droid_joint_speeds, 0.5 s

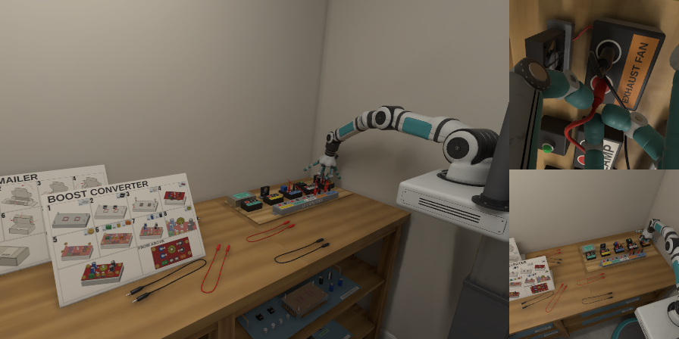R joints 19 75 43 5 52 -157, 798 -241 74, 19 0 -98, -69 71 -14, 13, tips 0 -15 132, 104 -34 137, 8 12 132, -8 12 132, -109 -36 132. Torso joints 814. Base. Camera -198 1065 570, 75 -59 -28, -61 -79 4

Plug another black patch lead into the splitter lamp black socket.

[0.00, -0.16, 0.09, 0.00, 0.07, 0.01, 0.73, 0.000, -0.034, 0.002, 0.004, -0.001, -0.001, 0.021, 0.029, 0.002, -0.021, 0.028, 0.002, -0.003, -0.001, -0.002, 0.000, 0.000, 0.000, 0.000]
